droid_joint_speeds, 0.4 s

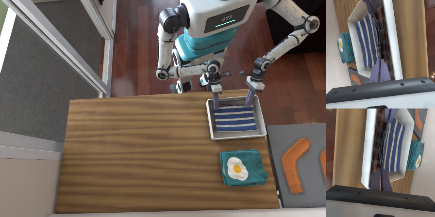R joints 14 19 -55 122 -15 -95 -21, 436 -91 841, 66 -7 -75, 72 -22 66, 4. L joints 56 45 -89 117 23 -55 -22, 491 87 841, 58 -31 -75, -72 22 -65, 5. Torso joints 396. Base. Camera 670 -442 1899, -31 4 -95, 33 94 -7

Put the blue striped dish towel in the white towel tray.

[0.01, 0.00, 0.02, 0.00, 0.02, 0.00, -0.01, 0.84, 0.02, -0.01, 0.01, -0.01, 0.03, 0.00, -0.01, 0.85, 0.000, 0.000, 0.000, 0.000]
